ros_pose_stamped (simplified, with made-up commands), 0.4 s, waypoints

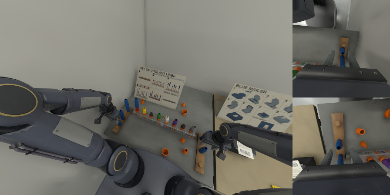R 338 -231 120, 1 1 -100, -2 100 1, 56. L 242 355 152, 0 0 -100, -1 100 0, 42. Base. Camera 43 32 742, 60 26 -75, 40 -92 0
right_pose: {position: {x: 0.3377, y: -0.2314, z: 0.1197}, orientation: {x: -0.011, y: 1.000, z: 0.004, w: 0.003}}
right_gripper: {position: 0.0555}
left_pose: {position: {x: 0.2422, y: 0.3550, z: 0.1518}, orientation: {x: -0.003, y: 1.000, z: -0.002, w: 0.000}}
left_gripper: {position: 0.0425}
base: {forward: 0.0000, left: 0.0000, turn_left: 0.000}

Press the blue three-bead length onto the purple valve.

right_pose: {position: {x: 0.3354, y: -0.2402, z: 0.1105}, orientation: {x: -0.001, y: 1.000, z: -0.002, w: 0.001}}
left_pose: {position: {x: 0.2422, y: 0.3551, z: 0.1517}, orientation: {x: -0.003, y: 1.000, z: -0.002, w: 0.000}}
base: {forward: 0.0001, left: 0.0000, turn_left: 0.000}
